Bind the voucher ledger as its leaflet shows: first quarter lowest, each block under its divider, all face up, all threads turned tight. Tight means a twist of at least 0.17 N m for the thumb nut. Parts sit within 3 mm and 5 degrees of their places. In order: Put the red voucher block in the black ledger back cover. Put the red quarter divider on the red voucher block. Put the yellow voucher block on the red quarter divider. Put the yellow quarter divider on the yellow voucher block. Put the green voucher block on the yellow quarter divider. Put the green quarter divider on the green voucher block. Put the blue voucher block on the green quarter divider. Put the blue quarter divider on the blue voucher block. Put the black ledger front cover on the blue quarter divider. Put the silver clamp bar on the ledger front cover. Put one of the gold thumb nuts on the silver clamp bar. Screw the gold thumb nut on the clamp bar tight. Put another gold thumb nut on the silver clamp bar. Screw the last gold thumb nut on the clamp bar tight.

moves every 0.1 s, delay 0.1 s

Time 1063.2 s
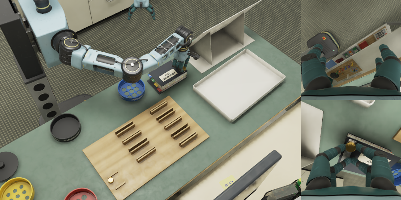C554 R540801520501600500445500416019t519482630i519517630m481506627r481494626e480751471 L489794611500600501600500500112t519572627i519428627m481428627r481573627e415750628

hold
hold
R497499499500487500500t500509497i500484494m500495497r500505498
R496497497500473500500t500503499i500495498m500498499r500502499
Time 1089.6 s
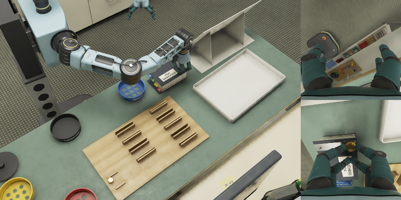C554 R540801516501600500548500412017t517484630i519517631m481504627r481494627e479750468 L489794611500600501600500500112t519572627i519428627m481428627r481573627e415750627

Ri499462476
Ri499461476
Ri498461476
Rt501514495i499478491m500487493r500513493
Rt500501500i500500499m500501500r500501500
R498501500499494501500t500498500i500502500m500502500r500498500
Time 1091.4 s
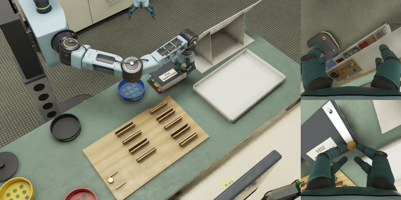C554 R544799513500600500599500511018t518485631i519518631m481509629r481490629e480749470 L489794611500600501600500500112t519572627i519428627m481428627r481573627e415750628

R495499500500518500500t500529484i500457472m500464475r500536475
R493502501500534500500t500523488i500463477m500477484r500523484
R491505501500550501500t501517491i500472483m500482488r500519488
R489506503500561501500t501514493i500475486m500485491r500515491
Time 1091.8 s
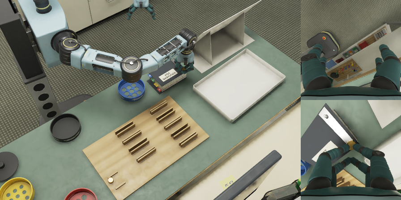C554 R542799513500600501596500471006t518490629i519513630m481505626r481495626e480748469 L489794611500600501600500500112t519572627i519428627m481428627r481573627e415750627

R489508505499566501500t501512494i500478488m500488493r500513493
R490509506499563501500t501511495i500479490m500489494r500511494
R492509505499554501500i500480491m500490495r500510495
R494509504499539501500t501510496i500480491
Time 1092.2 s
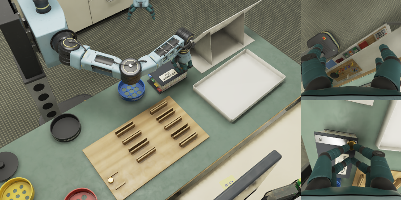C554 R540799515502600501561500421007t518490629i519513629m481506627r481494627e479750468 L489794611500600501600500500112t519572627i519428627m481428627r481573627e415750627

R496509502499522502500m500490495e501501504
hold
hold
hold
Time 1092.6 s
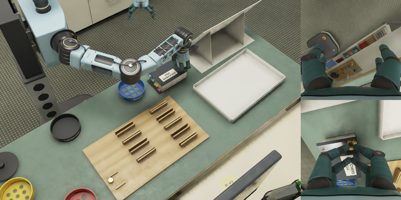C554 R540799516502600501546500411007t517490629i519513630m481506627r481494627e479750468 L489794611500600501600500500112t519572627i519428627m481428627r481573627e415750627

hold
R497504499500502502500t501508497i500484493m500493497r500507497
R497499498t501498500i500495498m500504501r500496501
R497491498t501487502i500509501m500517504r500483504
R494483494499503502500t501483503i500514502m500521504r500479504
R484482477499507501500t500484502i500516502
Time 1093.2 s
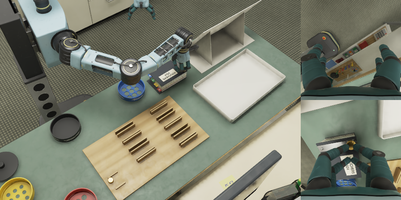C554 R540798515500600501544500410016t518483630i519515630m481514629r481486629e479749467 L489794611499600501600501500112t519572627i519428627m481428627r481573627e415750627

R472487457500512500500t500492501i500509501
R464494441500517500500t500498500
R461498434500519500500
R460500433500519501500
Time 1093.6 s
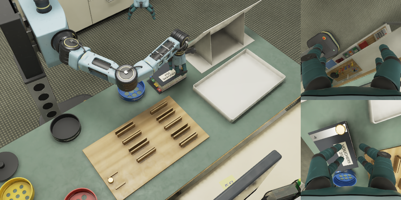C554 R531794502501600501532500405039t518472631i519527631m481527631r481473631e470747449 L489794611499600501600501500112t519572627i519428627m481428627r481573627e415750628

R460500434500519502500
R460500434500519502500
R460499434500519501500
R459500433500519501500e444476463
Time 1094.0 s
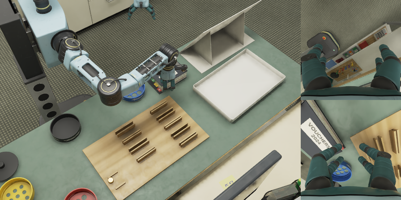C554 R518794479501600501510500400039t518472631i519527631m481527631r481473631e453740431 L489794611499600501600501500112t519572627i519428627m481428627r481573627e415750628

R459500433500519501500e442477470
R459500433500520501500e442478477
R460500434500520501500e443478483
R460500434500519501500e443480488
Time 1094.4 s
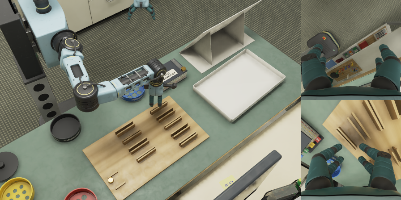C554 R502795454501600500485500401039t518472631i519527631m481527631r481473631e432732422 L489794611499600501600501500112t519572627i519428627m481428627r481573627e415750627

R460500434500519501500
R460500434500519501500
R460500434499519501500
R460500434499519500500
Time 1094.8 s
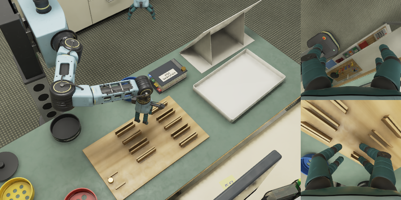C554 R490795435501600501466501406039t518472631i519527631m481527631r481473631e414726421 L489794611499600501600501500112t519572627i519428627m481428627r481573627e415750627

R460500434499519500500e460494504
R460500434499519500500e466499504
R460500434500519501500
R460500434500519501500
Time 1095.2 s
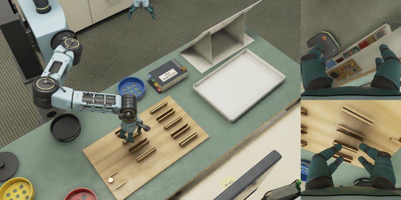C554 R477795412501600501446501416039t518472631i519527631m481527631r481473631e401725423 L489794611500600501600500500112t519572627i519428627m481428627r481573627e415749627

R460500434499519501500
R460500435499518500500
R462501437499518500500
R468508447499515500500
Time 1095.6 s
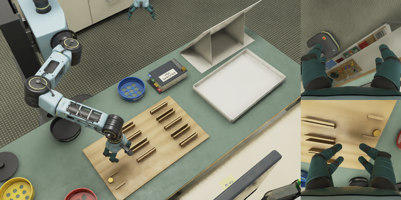C554 R463796390501600501429501430039t518472631i519527631m481527631r481473631e396726424 L489794611500600501600500500112t519572627i519428627m481428627r481573627e415750627

R476515461499511500500
R487517478
R494515491
R498510498
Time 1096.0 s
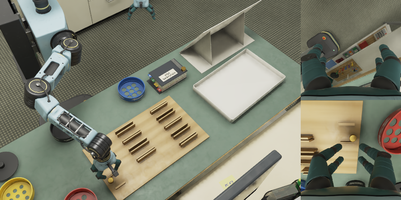C554 R456800377501600501421501439039t518472631i519527631m481527631r481473631e396728423 L489794611500600501600500500112t519572627i519428627m481428627r481573627e415750627

R499506500499501500500
hold
hold
hold
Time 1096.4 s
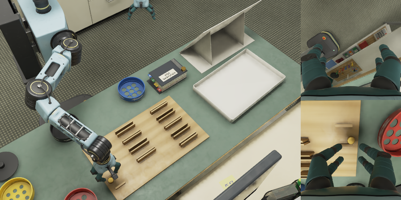C554 R455803377500600500420501440039t518472631i519527631m481527631r481473631e396729423 L489794611500600501600500500112t519572627i519428627m481428627r481573627e415750627

hold
R499504501
R498510501
R498517501
R498520500
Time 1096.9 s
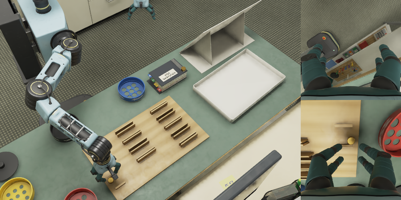C554 R455806377500600500420501440039t518472631i519527631m481527631r481473631e397730422 L489794611500600501600500500112t519572627i519428627m481428627r481573627e415750627

R498521500
R499520501
R499517501
R498513501
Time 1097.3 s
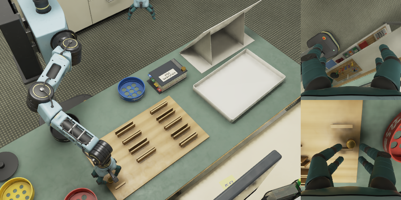C554 R455812377500600501420501440039t518472631i519527631m481527631r481473631e398733422 L489794611500600501600500500112t519572627i519428627m481428627r481573627e415750627

R498507500
Rt500506500i500494500m500494500r500506500
R499500500t500502499i500497499m500497499r500503499
Rt500508498i500489497m500489497r500511497
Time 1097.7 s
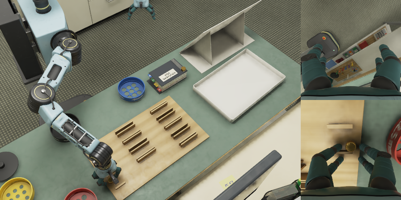C554 R455815377500600500420501440034t518475631i519525631m481525631r481475631e398733422 L489794611500600501600500500112t519572627i519428627m481428627r481573627e415750627

Rt500513496i500481494m500481494r500519494
Rt500515495i500478492m500478492r500522492
Rm500484494
R499498501t500513496i500482493m500490496r500511496
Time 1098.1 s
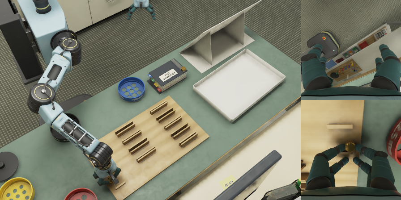C554 R455815377500600500420501440019t518481629i519516629m481507625r481493625e398733422 L489794611500600501600500500112t519572627i519428627m481428627r481573627e415750627

R499494501m500493498r500507498
R499488500i500481493
R499480500r500507497
R499475500
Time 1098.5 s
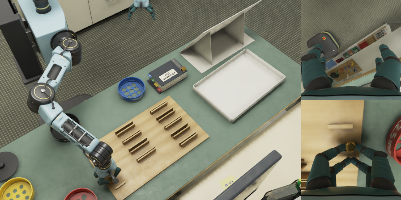C554 R455813377501600500420501440019t518482629i519517630m481506626r481494626e398732422 L489794611500600501600500500112t519572627i519428627m481428627r481573627e415750627

R498475501e496493502
R498478501e497496501
hold
R499494500
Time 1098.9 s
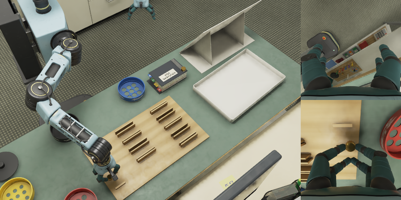C554 R455805377501600500420501440018t518482629i519517630m481506626r481494626e396730423 L489794611500600501600500500112t519572627i519428627m481428627r481573627e415750627

hold
R499500500
hold
hold
hold
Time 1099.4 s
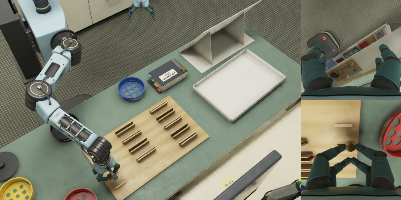C554 R455804377500600500420501440018t518482629i519517630m481506626r481494626e396730423 L489794611500600501600500500112t519572627i519428627m481428627r481573627e415750627

R502488507
R506476516500497500500
R512468530500485500500
R516468541500470500500
R520478547500454500500
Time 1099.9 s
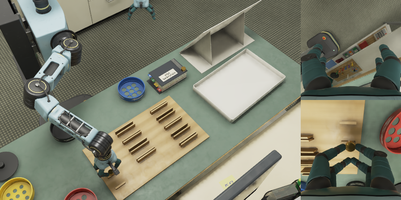C554 R458797383500600500426500433018t518482629i519517630m481506626r481494626e394726424 L489794611500600501600500500112t519572627i519428627m481428627r481573627e415750627

R521488549500442500500
R522495549501434500500
R522498550501431500500
R522498550501431500500e509507496
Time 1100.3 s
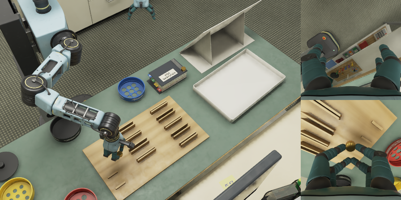C554 R466793399500600500483500402018t518482629i519517630m481506626r481494626e394725424 L489794611499600501600501500112t519572627i519428627m481428627r481573627e415750627

R523498551501431500500i500480491e512508495
R525498552501431500500e519508494
R527498554501431500500e525508493
R530499556501431500500e532508493
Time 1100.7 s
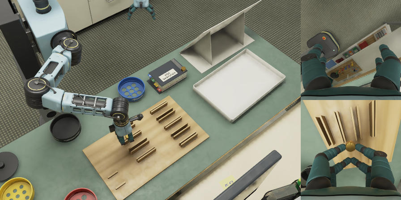C554 R476793418500600500567500426018t518482629i519517630m481506626r481494626e400727422 L489794611500600501600500500112t519572627i519428627m481428627r481573627e415750627

R531498557501432500500e537508494
R532498558500432500500e542510495
R533498558500432500500
R533498558501432500500
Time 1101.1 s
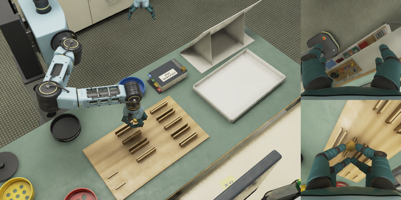C554 R487792438499600499600501498018t518482629i519517630m481506626r481494626e413730420 L489794611500600501600500500112t519572627i519428627m481428627r481573627e415750627

R532498559501432500500
R530498561501432499500
R528498564501432499500
R525498566501432500500
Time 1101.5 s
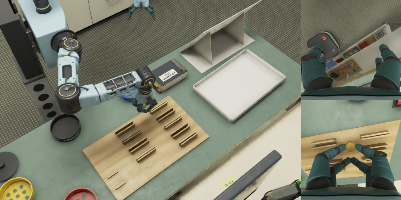C554 R498792455499600499578501563018t518482629i519517630m481506626r481494626e431734422 L489794611500600501600500500112t519572627i519428627m481428627r481573627e415750627

R524498568501432500500
R524498569501432499500
R523498569501432499500
R523498569501432499500
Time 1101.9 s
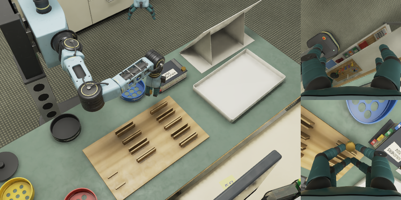C554 R507791478499600500508500600018t518482629i519517630m481506626r481494626e451739430 L489794611500600501600500500112t519572627i519428627m481428627r481573627e415750627

R522498569500432499500e552515543
R520498567500432499500e546511546
R518498564500432499500
R515498561501432499500
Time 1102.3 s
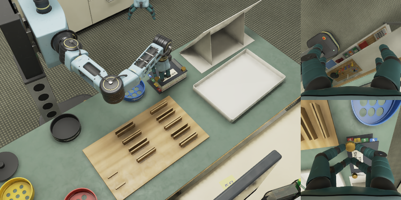C554 R515791501499600499434500575018t518482629i519517630m481506626r481494626e468744445 L489794611500600501600500500112t519572627i519428627m481428627r481573627e415750628

R513498559501432499500
R513497559501432499500
R513498559501432499500
R513498559500432499500e520498556
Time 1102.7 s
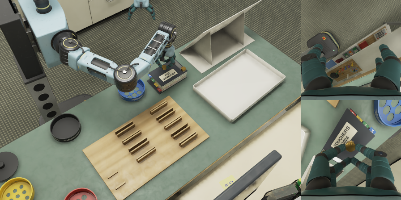C554 R521791524499600500400499494018t518482629i519517630m481506626r481494626e478746462 L489794611500600501600500500112t519572627i519428627m481428627r481573627e415750628

R512500556501435499500
R509505543501450498500
R505512527501468498500
R502514512500484498500
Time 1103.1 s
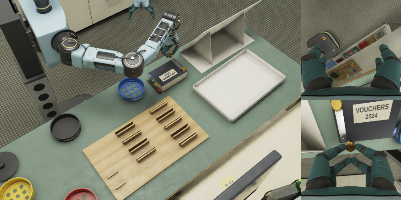C554 R525792540499600500423499436018t518482629i519517630m481506626r481494626e482746477 L489794611500600501600500500112t519572627i519428627m481428627r481573627e415750628

R500512503
R500508500
R499505499t500511497i500479491
hold
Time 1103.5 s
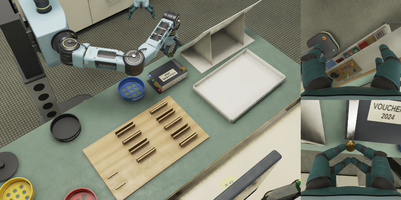C554 R526796541500600500427500432018t518482629i519517630m481506626r481494626e482747478 L489794611500600501600500500112t519572627i519428627m481428627r481573627e415750628

hold
hold
hold
hold
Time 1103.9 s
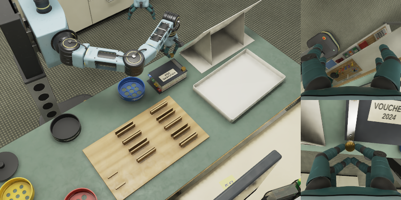C554 R526796541500600500427500432018t518481630i519516630m481506626r481494626e482747478 L489794611500600501600500500112t519572627i519428627m481428627r481573627e415750628

R502501497
R504503493
R506504490
R506505490
R505505493
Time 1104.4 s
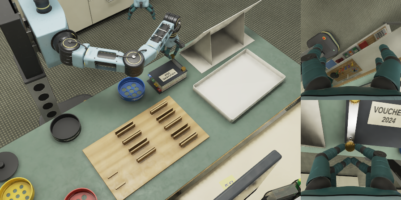C554 R527798538500600500427500432018t518481630i519516630m481506626r481494626e482748476 L489794611500600501600500500112t519572627i519428627m481428627r481573627e415750628

R502506497
R500506499
R498505500
R498503500
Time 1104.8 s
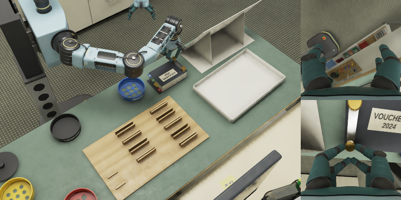C554 R529800537500600500427500432018t518481630i519516630m481506626r481494626e482749476 L489794611500600501600500500112t519572627i519428627m481428627r481573627e415750628

R499502500500502500500
R501501501500514500500
R503501503500529500500
R506501504500548500500
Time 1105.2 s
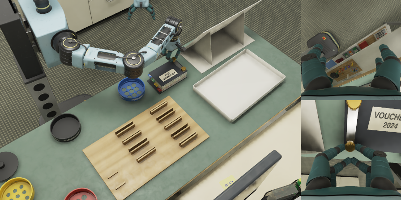C554 R529801537500600500421500438018t518481630i519516630m481506626r481494626e482749477 L489794611500600501600500500112t519572627i519428627m481428627r481573627e415750628

R508501503500562500500e501500511
R510501502500571500500e501499512
R511501499500575500500e501500511
R511501496500576500500e501500509
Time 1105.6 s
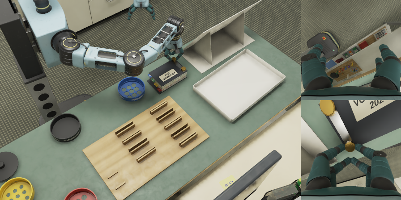C554 R532801538500600500401500515018t518481630i519516630m481506626r481494626e482749480 L489794611500600501600500500112t519572627i519428627m481428627r481573627e415749628

R510501493500576500500
R508501491500576500500
R507501489500577500500
R504501487500577500500
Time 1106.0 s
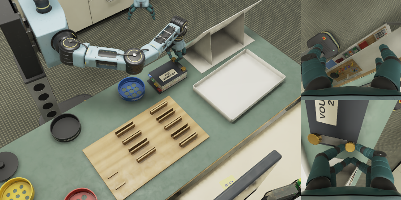C554 R535801537500600500440500580018t518481630i519516630m481506626r481494626e482749481 L489794611500600501600500500112t519572627i519428627m481428627r481573627e415750628

R501501486499577500500
R498501486499576500500e498503491
R495501486499576500500e498502489
R493501487500576500500
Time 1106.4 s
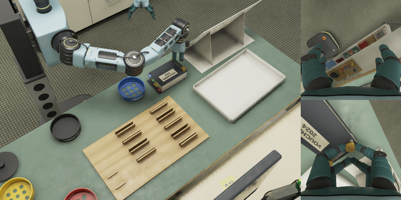C554 R536801532500600500535500594018t518482630i519516630m481506626r481494626e482750478 L489794611500600501600500500112t519572627i519428627m481428627r481573627e415750628

R490501489500576500500
R488501491500576500500
R487501493500576500500
R486501496500576500500e498505492
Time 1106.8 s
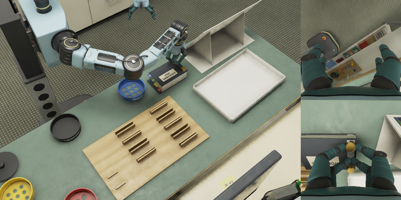C554 R534801529500600501595500531018t518482630i519517630m481506626r481494626e480752473 L489794611500600501600500500112t519572627i519428627m481428627r481573627e415750628

R485501499500576501500e498503493
R486500502500576501500
R487501504500576501500
R488501507499576501500
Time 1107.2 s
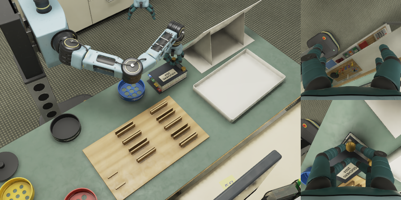C554 R530801529500600501590500456018t518482630i519517630m481506626r481494626e480753471 L489794611500600501600500500112t519572627i519428627m481428627r481573627e415750627

R490501509499576501500
R492501511500576501500e502505511
R495501511500574500500e502503511
R497500510500565500500
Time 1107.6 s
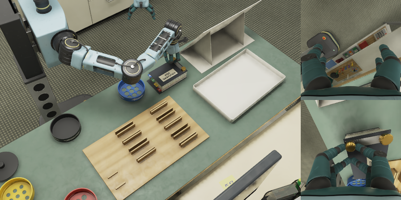C554 R527801532500600501522501403018t518482630i519516630m481506626r481494626e480755473 L489794611500600501600500500112t519572627i519428627m481428627r481573627e415750627

R498501508500552500500
R499501505500533500500
hold
hold
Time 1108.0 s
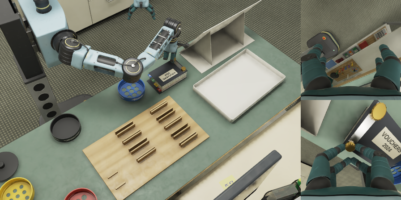C554 R527801535501600501467501406018t518481630i519516630m481506626r481494626e480756475 L489794611500600501600500500112t519572627i519428627m481428627r481573627e415750627

hold
hold
R498499499500488501500t500509497i500485493m500495497r500506497
R497498496500473501500t500503499i500495498m500498499r500502499
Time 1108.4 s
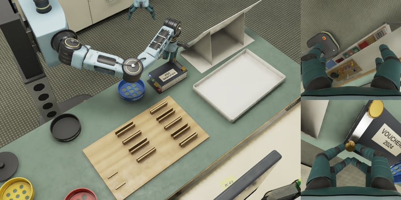C554 R527801535501600500467501406018t518481630i519516630m481506626r481494626e480756475 L489794611500600501600500500112t519572627i519428627m481428627r481573627e415750628

R498498493500454500500t500499500i500501500m500501500r500499500
R499498491500441500500t500497500i500503500m500503500r500497500
R501499490500433500500t500496500i500504500m500504500r500496500
R503499490500430500500e500494495
